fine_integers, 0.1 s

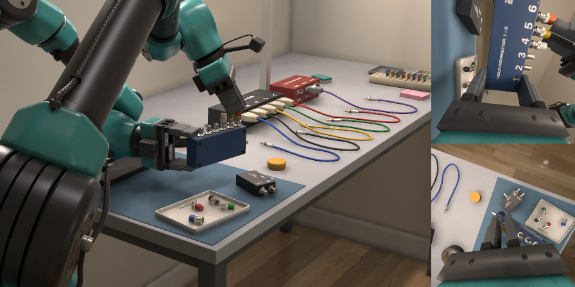R 773 -31 173, 22 -43 -88, -90 -44 -1, 11. L 684 18 96, 9 -100 0, 0 0 100, 60. Camera -427 -697 563, 81 48 -33, 51 -86 1
77296,-3097,17330,23901,-14929,6233,1145,68401,1806,9619,15661,724,664,5952

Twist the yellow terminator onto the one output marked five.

77358,-3130,17265,23782,-15077,6207,0,68372,1768,9690,15619,628,701,4957
